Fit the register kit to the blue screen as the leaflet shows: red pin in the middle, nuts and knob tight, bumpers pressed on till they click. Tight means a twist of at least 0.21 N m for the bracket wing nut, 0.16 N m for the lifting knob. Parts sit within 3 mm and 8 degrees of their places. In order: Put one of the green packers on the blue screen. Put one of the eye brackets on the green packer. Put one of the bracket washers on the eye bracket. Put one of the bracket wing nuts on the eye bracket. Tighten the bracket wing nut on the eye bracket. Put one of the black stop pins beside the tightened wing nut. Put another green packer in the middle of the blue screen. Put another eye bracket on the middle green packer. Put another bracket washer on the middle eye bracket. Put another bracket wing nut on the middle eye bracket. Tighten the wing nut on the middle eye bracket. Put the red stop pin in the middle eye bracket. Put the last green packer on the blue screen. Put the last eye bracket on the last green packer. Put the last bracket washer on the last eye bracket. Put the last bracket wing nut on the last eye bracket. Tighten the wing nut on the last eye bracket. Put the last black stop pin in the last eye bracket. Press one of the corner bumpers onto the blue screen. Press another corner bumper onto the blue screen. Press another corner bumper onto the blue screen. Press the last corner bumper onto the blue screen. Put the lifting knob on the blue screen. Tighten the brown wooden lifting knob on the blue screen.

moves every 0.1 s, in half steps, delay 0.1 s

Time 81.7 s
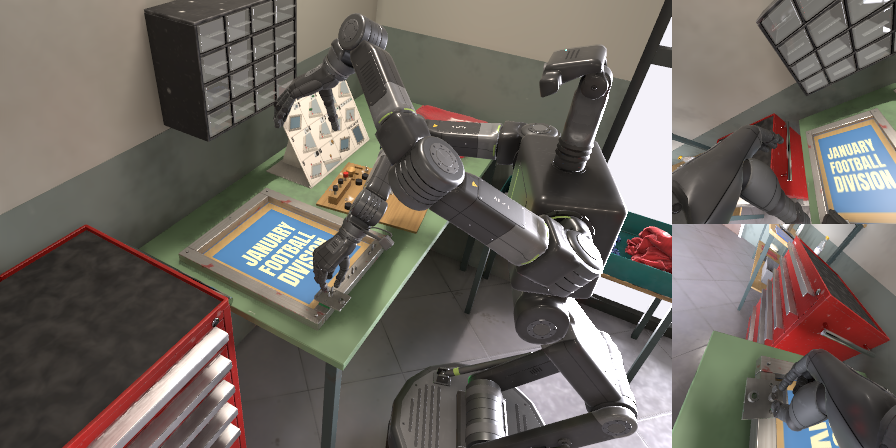C538 R510727474500600501421501439007t515531624i516563625m507544574r490541566l478539559e560665560 L493627496500600500598500482096t515512623i521394624m504394625r487393622l472396602e545612425

R498496500498420500500
R500496498498420500500
R503498496500416500500
R505498497500410500500
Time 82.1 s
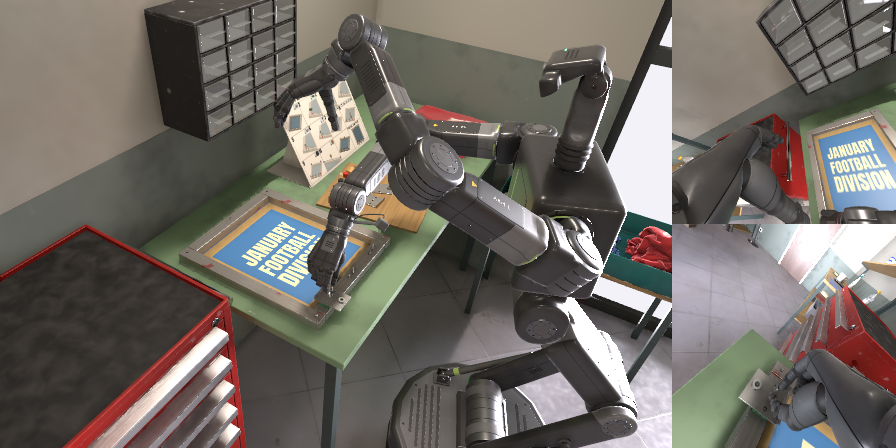C538 R509727474500600500461500408007t515531624i515563625m507544574r490541566l478539559e560666560 L493627496500600500598500482096t515512623i521394624m504394625r487393622l472396602e545612425

R504498499500406500500
R504500499498406500500
R504504499498418500500
R504512499500434500500e487498418
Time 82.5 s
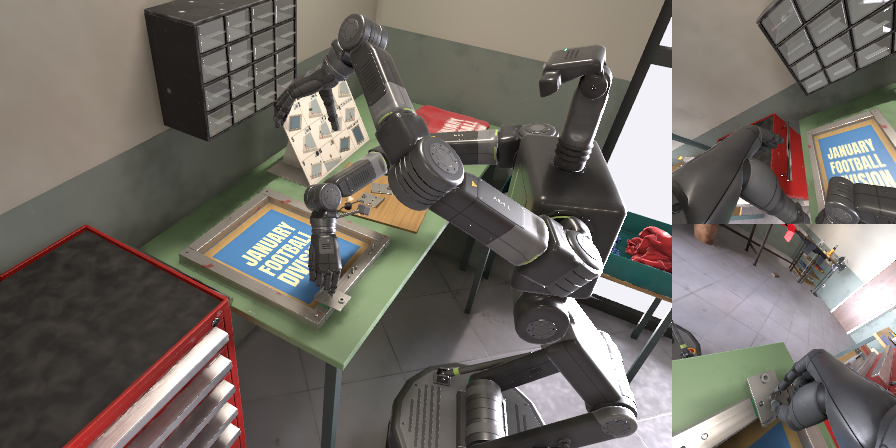C538 R509727474500600500520500402007t515531624i515563625m507544574r490541566l478539559e558672548 L493627496500600500598500482096t515512623i521394624m504394625r487393622l472396602e545612425

R502520500500468502500
R502526502502500502500
R501528504502540500500t499501500i500500501
R501526504504570499500
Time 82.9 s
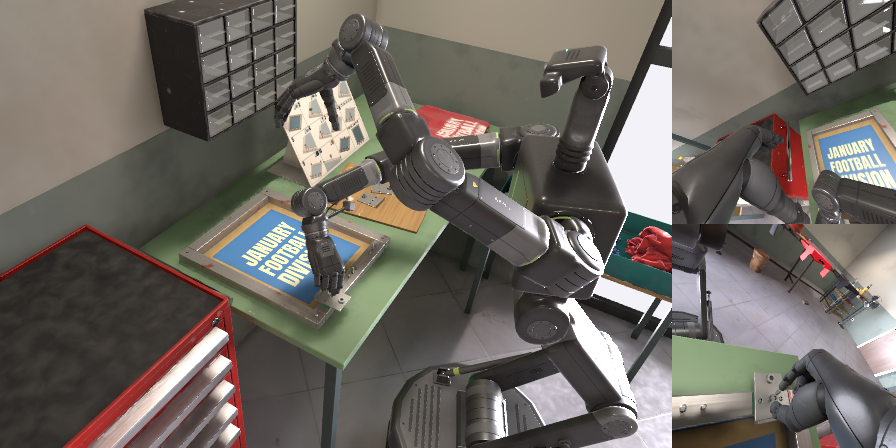C538 R510728473500600499545499411010t516529624i515563625m507544574r490541566l478539559e556672539 L494627496500600500598500482096t515512623i521394624m504394625r487393622l472396602e545612425

R501526504502590498500t499504500e519504591
R500510502500596500500t500507499i500494499e520484587
R502496502498592502500t500506499i500494498e513464570
R506494499498582502500t500505499i500496499
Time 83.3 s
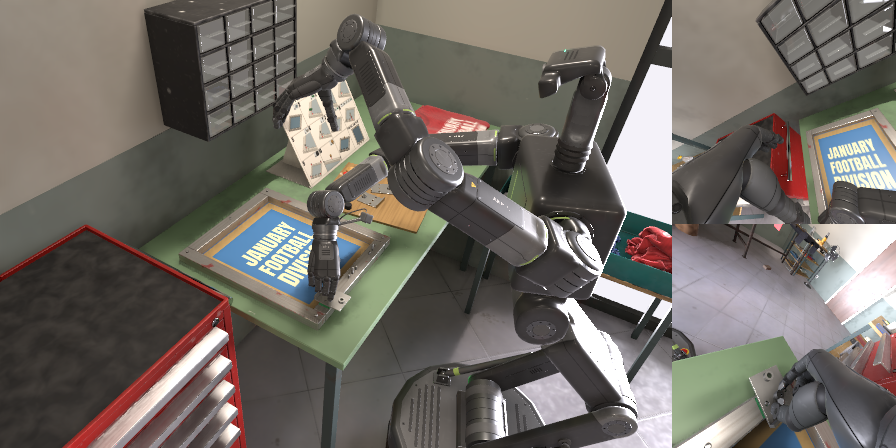C538 R509732474501600501496501400010t515529625i515564626m507544574r490541566l478539559e559673553 L493628496500600500598500482096t515512623i521394624m504394625r487393622l472396602e545613425

R504496499500576502500i500500499e505468527
R504498499500574502500t501500500e507502518
R502498500500576500500t500498501e509528508
R502498500500584500500
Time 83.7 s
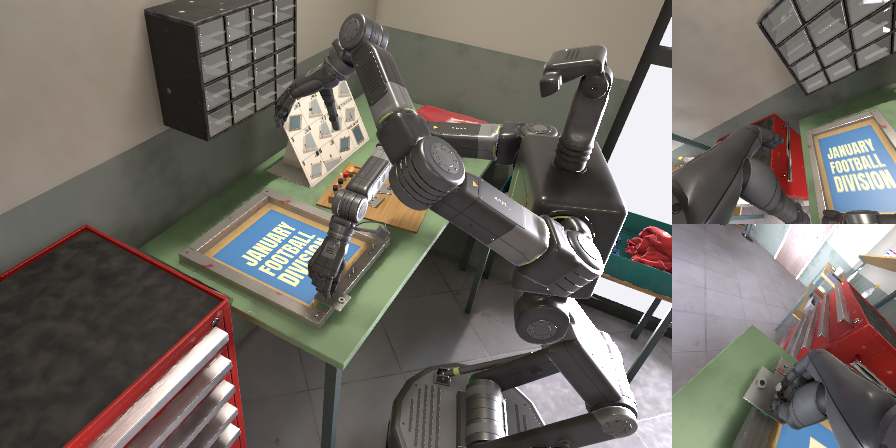C538 R510732474500600501446501416004t515534624i515562625m507544574r490541566l478539559e560667560 L493627496500600500598500482096t515512623i521394624m504394625r487393622l472396602e545612425

R500496500500590502500t500498500
R500496498500592502500i500500501
R500498498500594502500
R500498498500596500500
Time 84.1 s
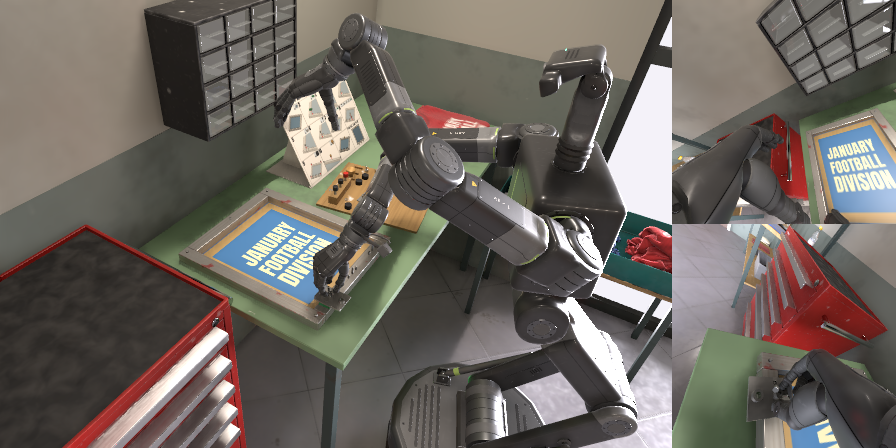C538 R510732474500600500409500458007t515531624i515562625m507544574r490541566l478539559e561673558 L493627496500600500598500482096t515512623i521394624m504394625r487393622l472396602e545612425

R502500498502596500500e484518424
R502498498502594500500
R502498500502594500500e489510412
R502498500502594498500e491506409
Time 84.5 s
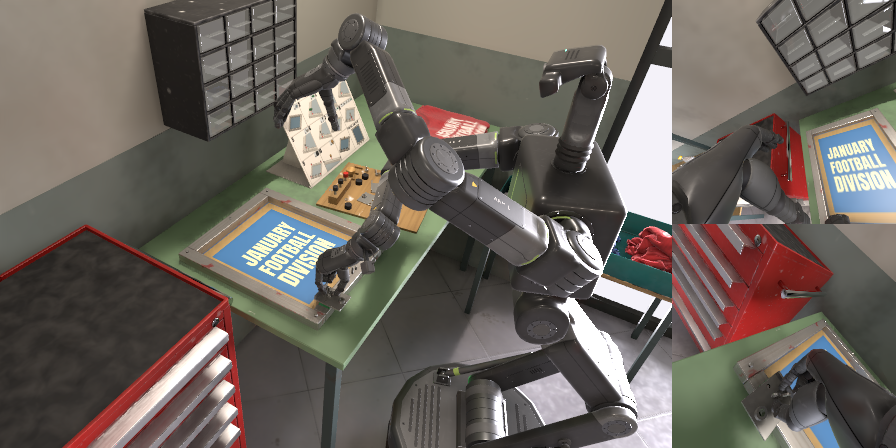C538 R509732474500600499402500519007t515531624i515562626m507544574r490541566l478539559e558678545 L493628496500600500598500482096t515512623i521394624m504394625r487393622l472396602e545613425

R502500500502596498500
R504500499502596498500e500496406
R504500499500594498500e501486409
R502498500500594498500i500500499e503474409
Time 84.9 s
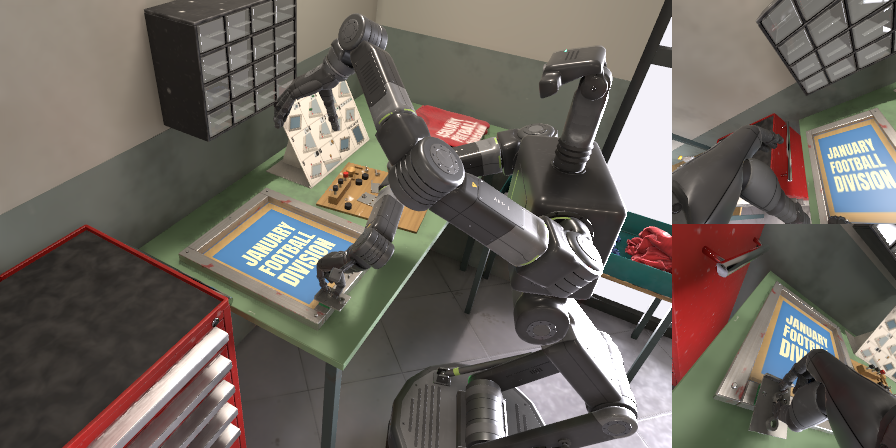C538 R509732474500600500431500573008t514530624i515563626m507544574r490541566l478539559e557679528 L493627496500600500598500482096t515512623i521394624m504394625r487393622l472396602e545613425

R502498500500590498500t502501500e507478412
R504496501502564500500
Rt503501500
R502498500500508500500
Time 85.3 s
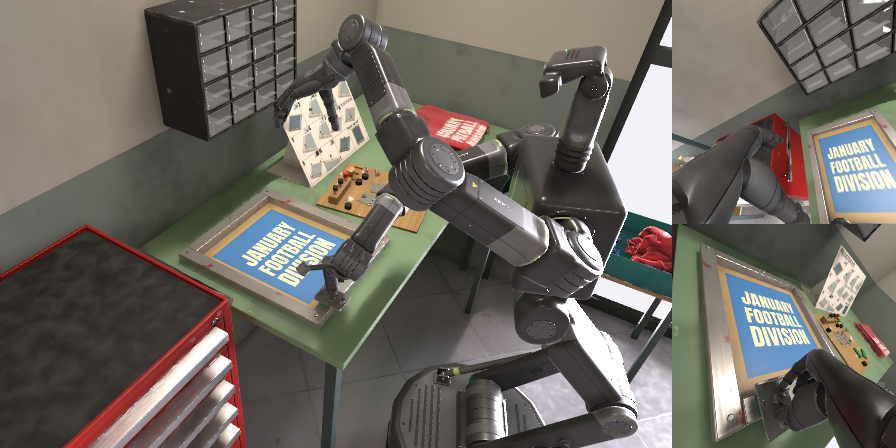C538 R509732473500600500480500598008t513531624i516563625m507544574r490541566l478539559e558675513 L493628496500600500598500482096t515512623i521394624m504394625r487393622l472396602e545613425

hold
Rt503501500
hold
R502494500500492500500i499499500
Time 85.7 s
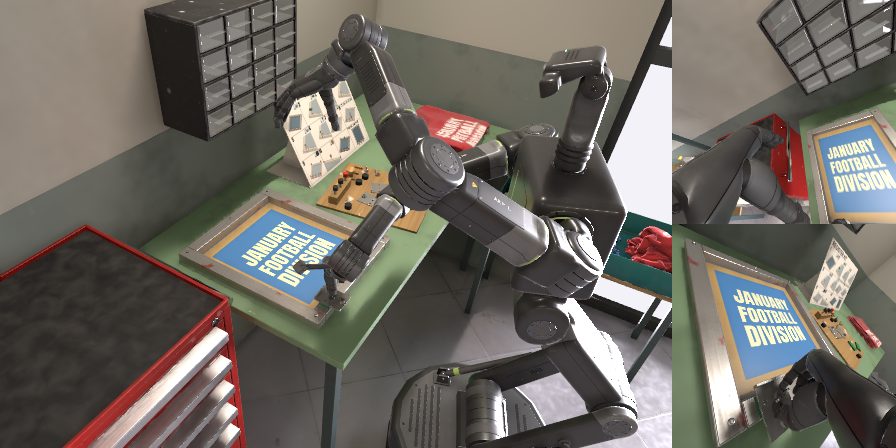C538 R510732473500600500484500599007t514531624i516563625m507544574r490541566l478539559e559675512 L493627496500600500598500482096t515512623i521394624m504394625r487393622l472396602e545613425

R502490502500478500500t503500500
R502484502500458500500e488484542
R502480502500438500500
R502480502500422500500t502501500
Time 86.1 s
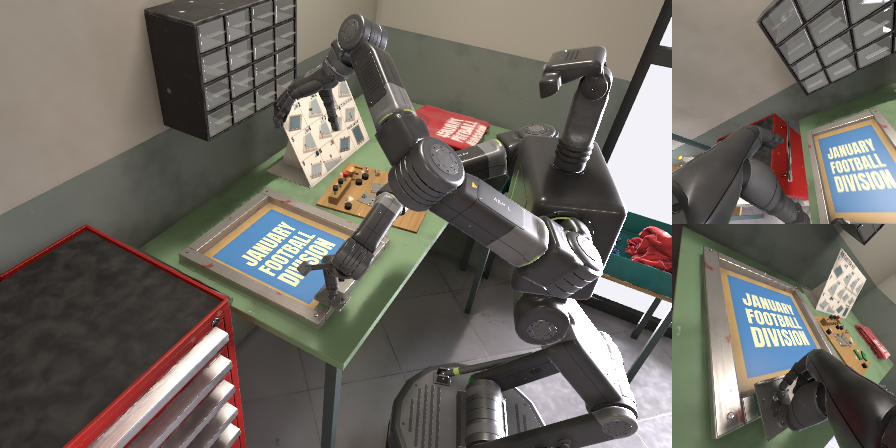C538 R509730473500600500471500596008t516530624i515562625m507544574r490541566l478539559e557674516 L493627496500600500598500482096t515512623i521394624m504394625r487393622l472396602e545613425

R504484503500410500500t499501500
R504488503500404500500t498500500
R504492503500402500500e502496594
R502496502498402500500e506498593
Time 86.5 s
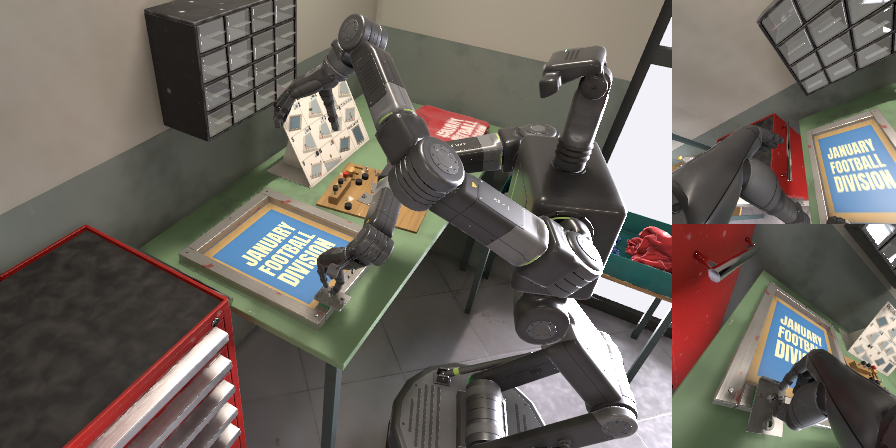C538 R509728473500600500424500565007t516531624i515562625m507544574r490541566l478539559e555670531 L493627496500600500598500482096t515512623i521394624m504394625r487393622l472396602e545613425

R502498500498404500500
R502498500498404500500
R502498500500404500500e515484578
R502498502500406500500
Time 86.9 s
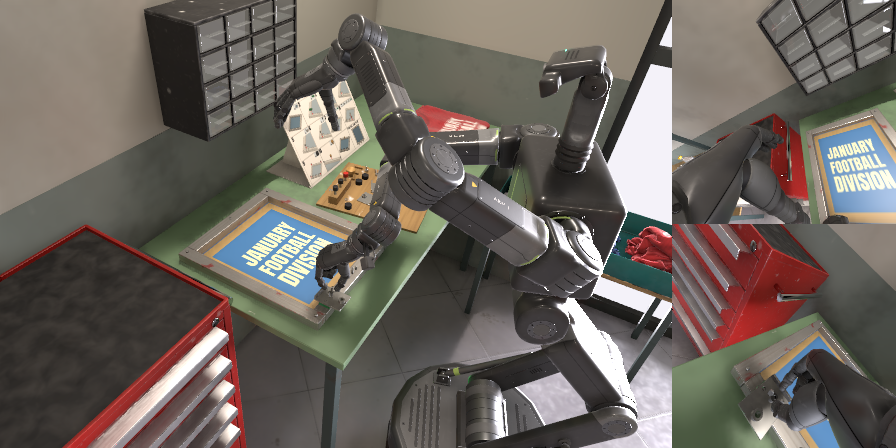C538 R510727473500600500400500505007t515531624i515562625m507544574r490541566l478539559e557669548 L493627496500600500598500482096t515512623i521394624m504394625r487393622l472396602e545613425

R502498500498404500500
R502498500498408500500e512482543
R500498502498412500500
R498496500498418500500
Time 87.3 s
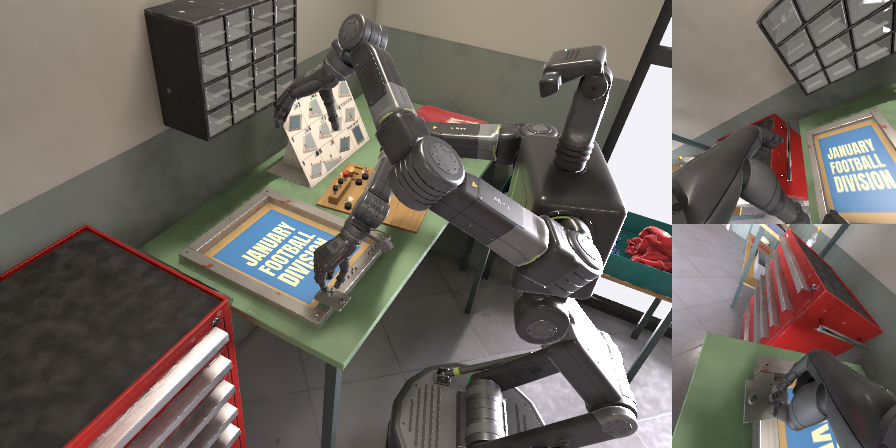C538 R510727474500600501417501445007t515531624i515562625m507544574r490541566l478539559e560666559 L493627496500600500598500482096t515512623i521394624m504394625r487393622l472396602e545612425

R498496500498422500500
R500496498498424500500i500501500
R502498500498420500500
R502498498498414500500
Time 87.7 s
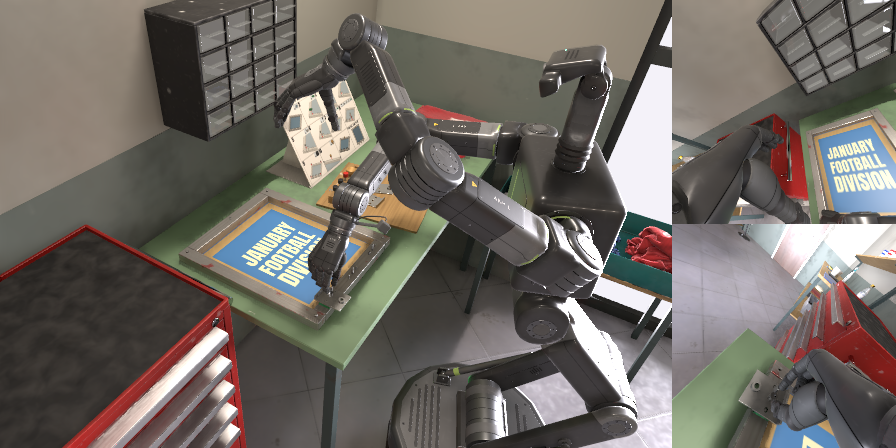C538 R509727474500600501455501410007t515531624i515563625m507544574r490541566l478539559e560666560 L493627496500600500598500482096t515512623i521394624m504394625r487393622l472396602e545612425

R502498498500408500500
R505498497500404500500i500499500
R505502497500408500500
R504510499500424500500
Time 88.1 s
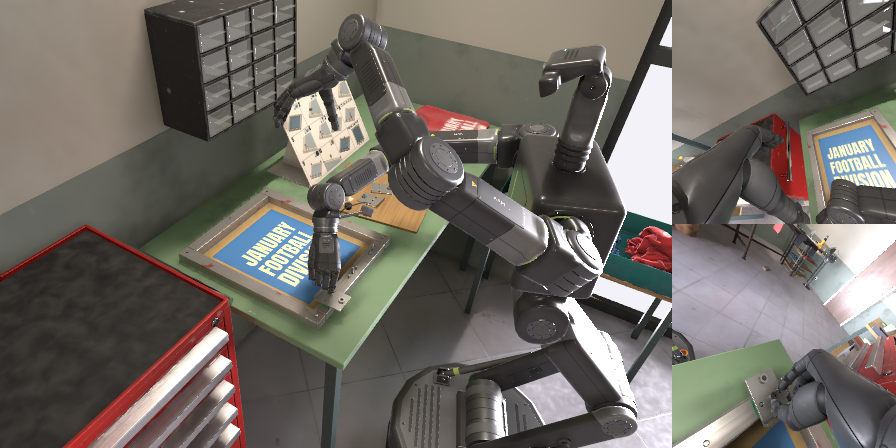C538 R509727474500600500512500401007t515531624i515563625m507544574r490541566l478539559e558672550 L493627496500600500598500482096t515512623i521394624m504394625r487393622l472396602e545612425

R502516500500452500500
R504524503500484500500
R501528504502520500500e504510521
R501528504504556501500t499502500e512510565
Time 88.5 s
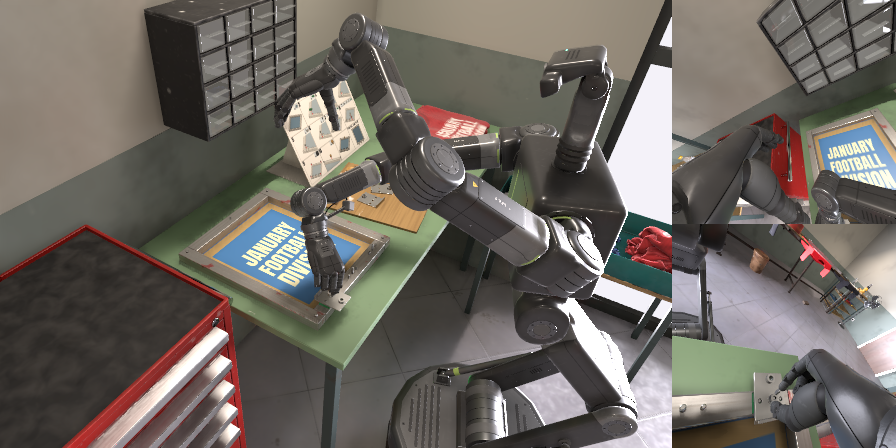C538 R510728473501600499546499411008t516529624i515562625m507544574r490541566l478539559e556673538 L493627496500600500598500482096t515512623i521394624m504394625r487393622l472396602e545612425

R501526506504582501500e517506589
R501516504500594500500t501507499e521496594
R502498502500594502500t500505499i501495499
R506496499498588502500t500505499
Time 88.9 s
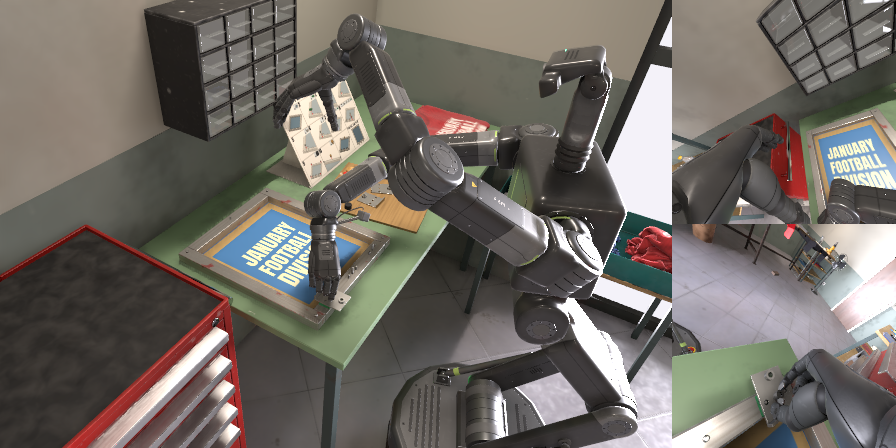C538 R509732474501600501504501400010t515529625i515565626m507544574r490541566l478539559e559673552 L493628496500600500598500482096t515512623i521394624m504394625r487393622l472396602e545613425

R504494499498578502500t500502500i500499500
R504498499498574502500t500499500e506484522
R502498498500576500500e508518512
R502498498500580500500
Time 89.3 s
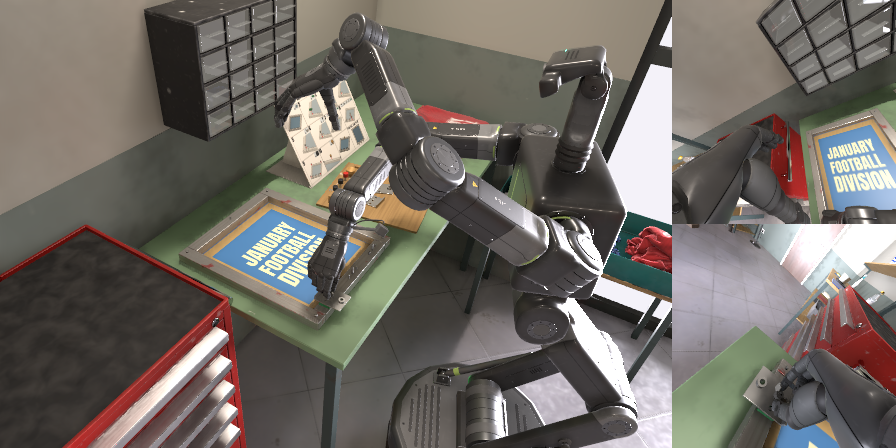C538 R510732474500600500452500413005t515533624i515562625m507544574r490541566l478539559e560667560 L493627496500600500598500482096t515512623i521394624m504394625r487393622l472396602e545612425

R500498500500586500500
R500496500500592502500
R502498498500596502500
R500498498500594500500
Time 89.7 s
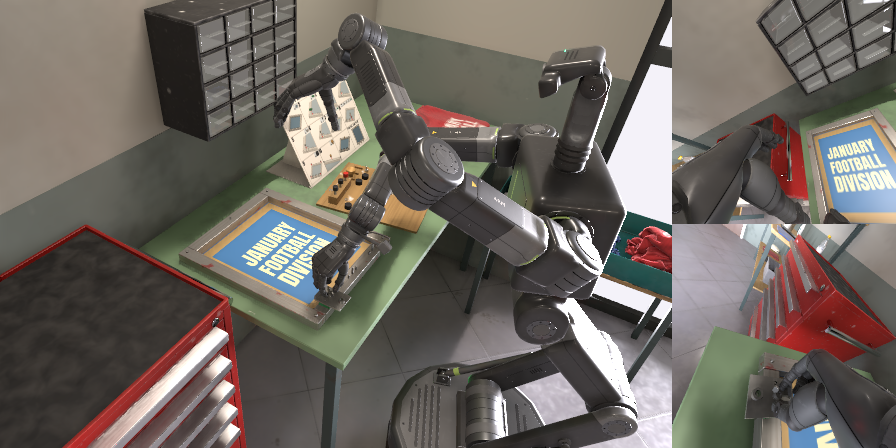C538 R510732474501600500413500451007t515531624i515562625m507544574r490541566l478539559e561673559 L493627496500600500598500482096t515512623i521394624m504394625r487393622l472396602e545613425

R500498498500594500500
R500498500502594500500i500501500
R502500500502596500500e487508412
R504498499502596498500
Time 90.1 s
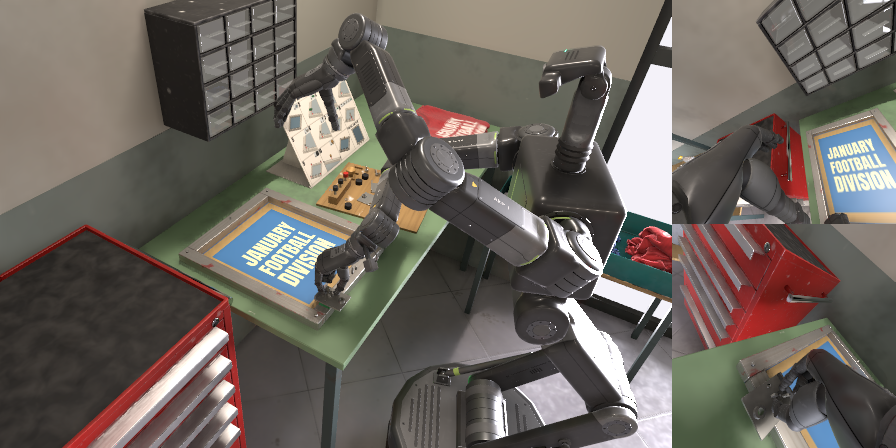C538 R509732474500600499401500511007t515531624i515562625m507544574r490541566l478539559e559678547 L493627496500600500598500482096t515512623i521394624m504394625r487393622l472396602e545613425

R504498499502594498500e494502407
R504500501502594498500
R502500500502594498500e499490408
R504500501500594498500e499474408
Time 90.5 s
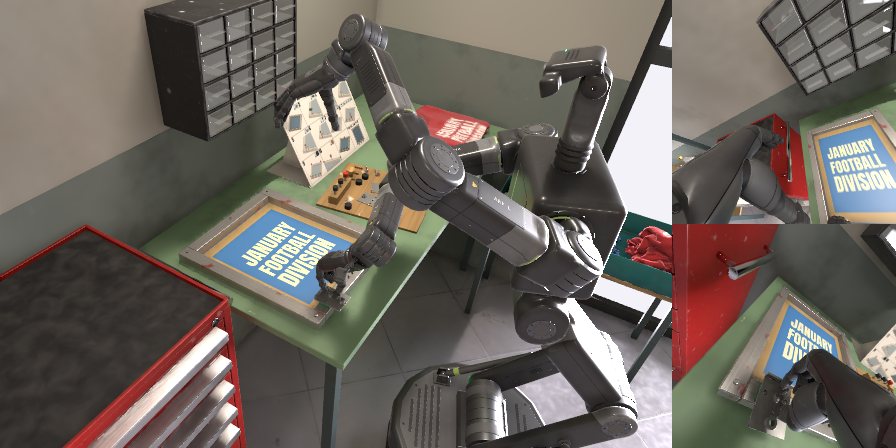C538 R509731474499600499426500567008t513530624i515563625m507544574r490541566l478539559e557679530 L493627496500600500598500482096t515512623i521394624m504394625r487393622l472396602e545613425

R502498500500596498500t502501500e504468407
R504498501500580498500t503501500i500499500
R504498501500548498500
hold
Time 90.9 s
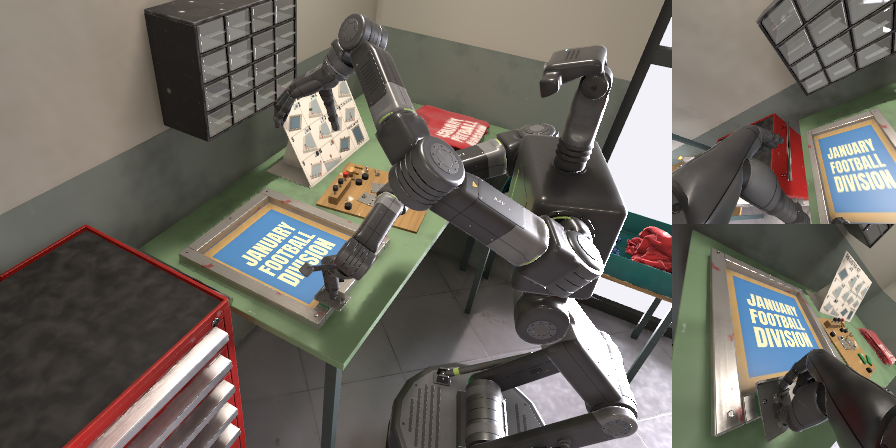C538 R509732473500600500476500597008t513531624i515563626m507544574r490541566l478539559e558675514 L493627496500600500598500482096t515512623i521394624m504394625r487393622l472396602e545612425

Rt503501501
hold
R502498500500498500500t503501500
R502492500500486500500
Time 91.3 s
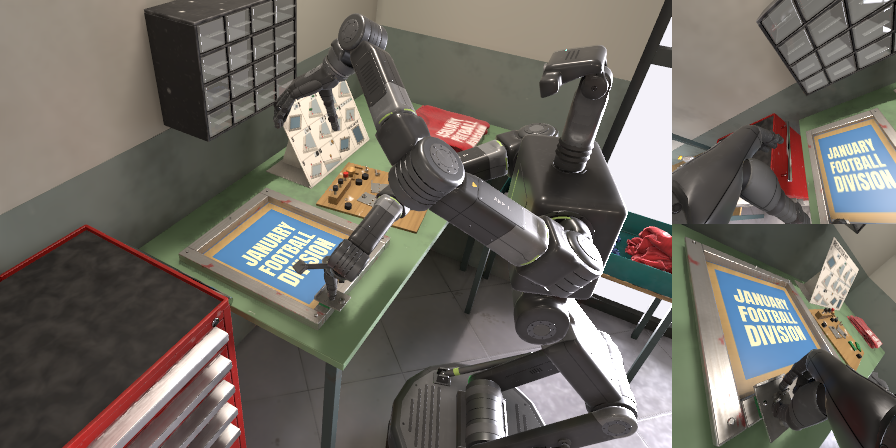C538 R510732473500600500484500599008t515531625i516563626m507544574r490541566l478539559e559675512 L493627496500600500598500482096t515512623i521394624m504394625r487393622l472396602e545612425

R502488500500470500500
R502482502500448502500e486482552
R501480504500428502500e482476570
R501482504500414500500e484472580
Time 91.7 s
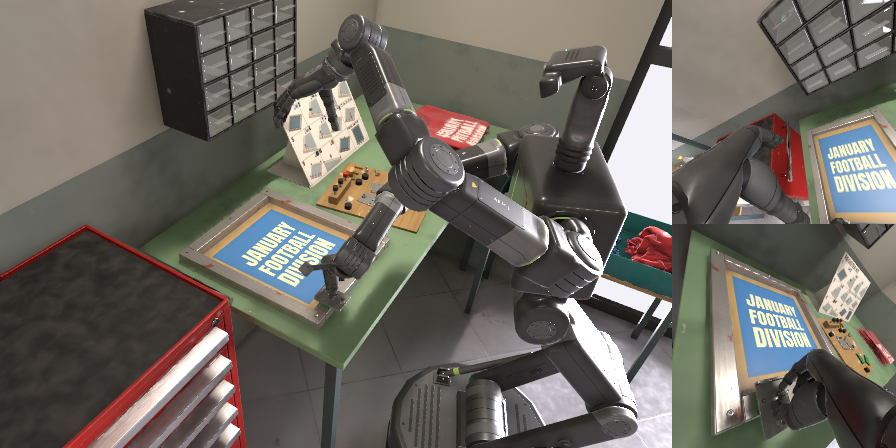C538 R509730473500600500466500594007t517531625i516562626m507544574r490541566l478539559e557674517 L493627496500600500598500482096t515512623i521394624m504394625r487393622l472396602e545612425

R502486502500406500500t499500500e489476586
R502490500500404500500t498500500e497492589
R504494501500402500500e504504593
R504498501500404500500
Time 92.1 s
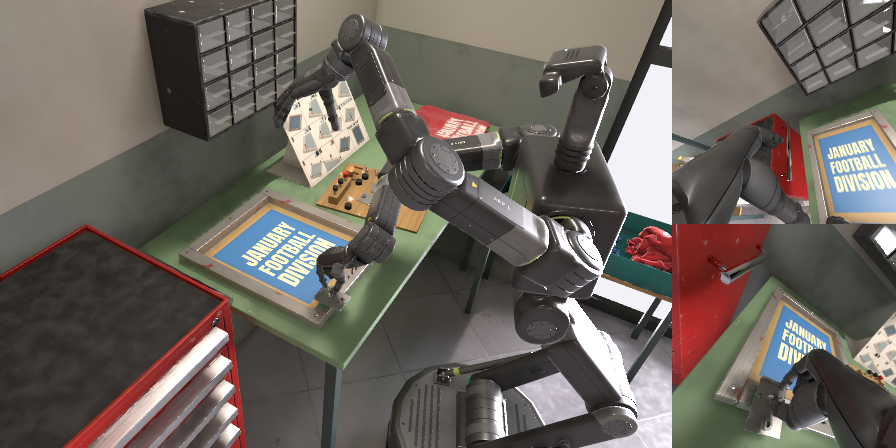C538 R509727473500600500419500558007t516531624i516562626m507544574r490541566l478539559e555670533 L493627496500600500598500482096t515512623i521394624m504394625r487393622l472396602e545612425

R502496502498404500500
R502498502498404500500e515484582
R502498502498404500500
R502498500498404500500
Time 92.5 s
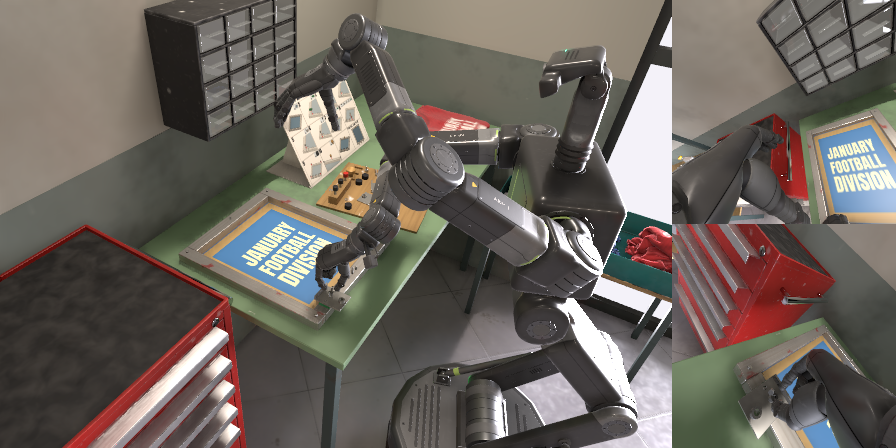C538 R510727474500600500400500498007t515531624i516562626m507544574r490541566l478539559e557669550 L493627496500600500598500482096t515512623i521394624m504394625r487393622l472396602e545613425

R502498500498406500500e513482549
R500496500498410500500
R500496500498414500500
R498498500498420500500
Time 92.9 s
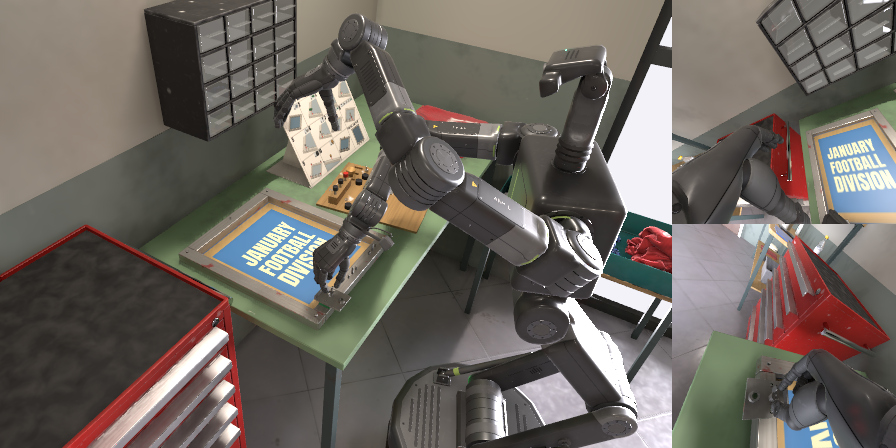C538 R510728474500600501421501439007t515531624i516562626m507544574r490541566l478539559e560665560 L493627496500600500598500482096t515512623i521394624m504394625r487393622l472396602e545613425

R498498500498422500500
R500498498498422500500
R502498498500416500500
R504498499500410500500
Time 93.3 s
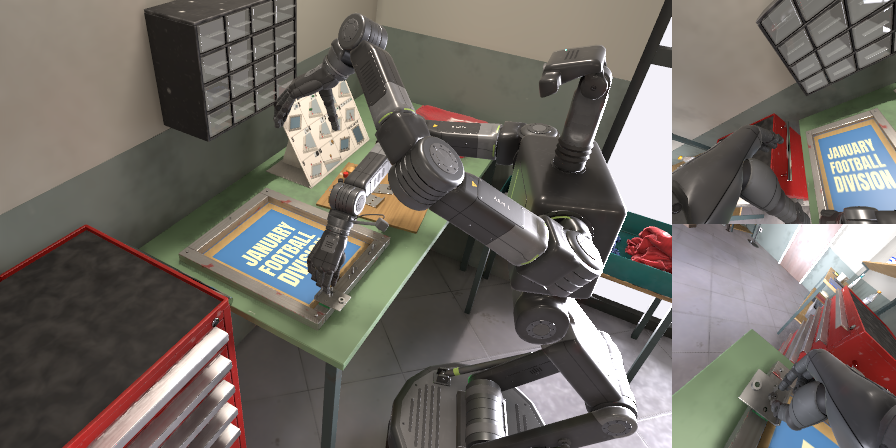C538 R509727474500600500462500408007t515531624i515563626m507544574r490541566l478539559e560667560 L493627496500600500598500482096t515512623i521394624m504394625r487393622l472396602e545612425

R504498499500406500500
R504500499498406500500
R504506499498416502500
R502514500500436502500
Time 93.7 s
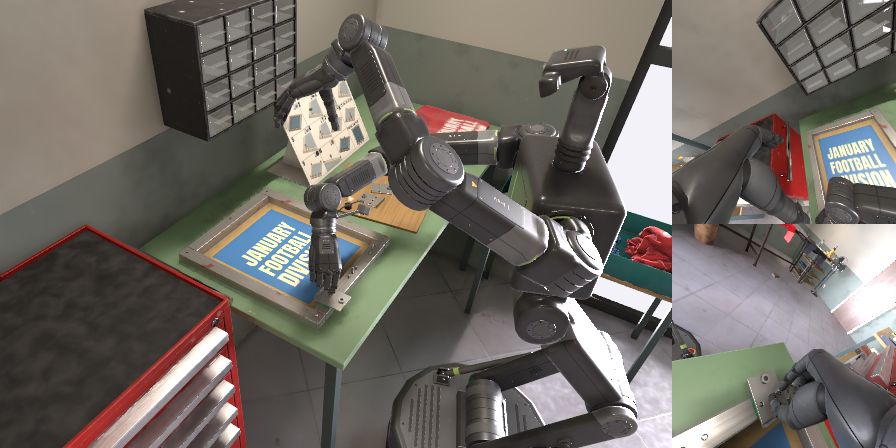C538 R509727474501600500520500402007t515531624i515563626m507544574r490541566l478539559e558673548 L493627496500600500598500482096t515512623i521394624m504394625r487393622l472396602e545612425

R502520500e495500454
R502526502502500500500e500504492
R499518504502540500500t501500500
R501506504502572500500
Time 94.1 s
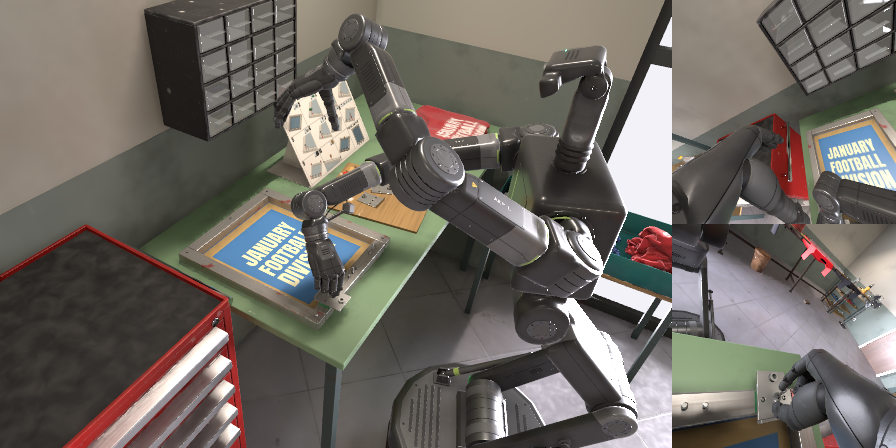C538 R510731473500600500545500411007t514531625i516562625m507544574r490541566l478539559e556673539 L493627496500600500598500482096t515512623i521394624m504394625r487393622l472396602e545613425

R502498502500590500500
R502498502500594502500t501500500e517482583
R502498500500590502500t502501500
R502496500500582502500i499499499
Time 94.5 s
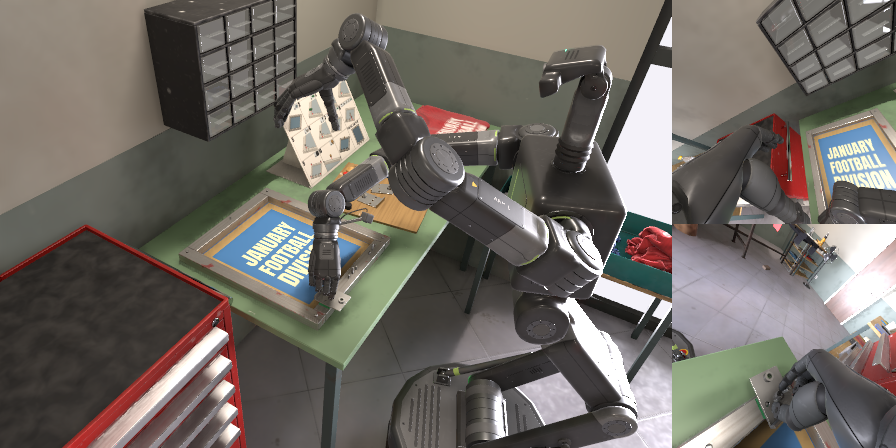C538 R510732474501600501496501400008t514530625i516563626m507544574r490541566l478539559e559673554 L493627496500600500598500482096t515512623i521394624m504394625r487393622l472396602e545613425

R502498500498576502500
R502498500498576500500e507502518
R502498500500580500500e509532506
R502498500500586500500
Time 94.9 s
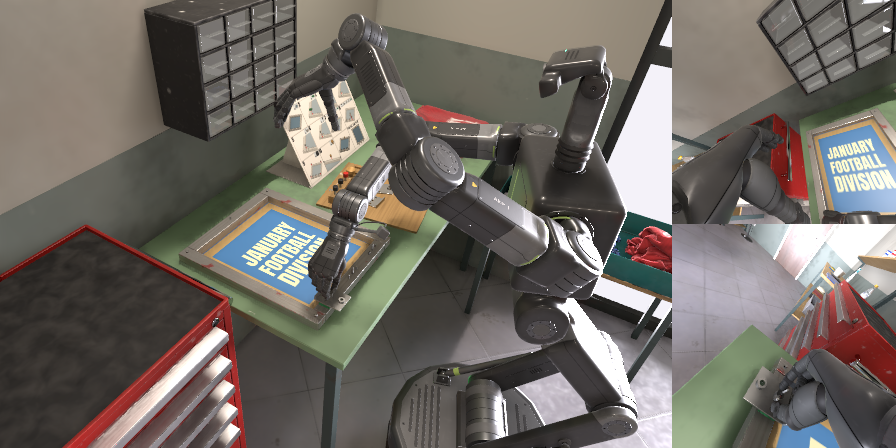C538 R510732474500600500446500416008t515531625i515563625m507544574r490541566l478539559e560668561 L493627496500600500598500482096t515512623i521394624m504394625r487393622l472396602e545613425

R500496500500592502500
R500496500500594502500
R500496500500594500500t499500500i500498500
R500496500500596500500e486518434
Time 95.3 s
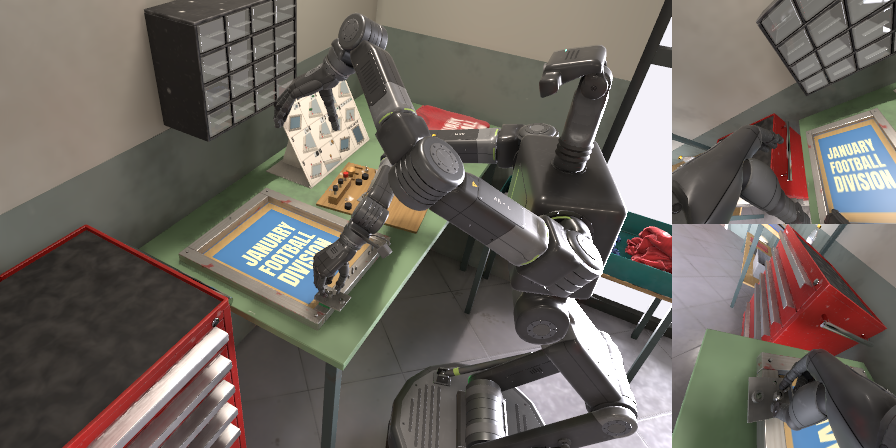C538 R510732474500600500409500459008t516531625i515563625m507544574r490541566l478539559e561675558 L493627496500600500598500482096t515512623i521394624m504394625r487393622l472396602e545612425

R500498500502594500500
R502498500502594500500e487512418
R502498500502594500500i499499500e488506414
R502498500502594500500
